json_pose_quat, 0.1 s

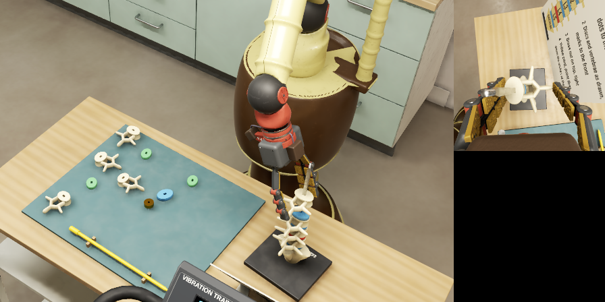R 570 300 261, 2 40 -92, 100 -8 -1, 84. Base. Camera 1500 678 1417, -60 -37 -72, -57 82 5
{"arm": {"position": [0.570, 0.300, 0.261], "rotation": [0.141, -0.720, -0.663, -0.146], "gripper": 0.084}, "base": [0.000, 0.000, 0.000]}

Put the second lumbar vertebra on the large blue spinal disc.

{"arm": {"position": [0.569, 0.302, 0.238], "rotation": [0.148, -0.719, -0.662, -0.151], "gripper": 0.078}}
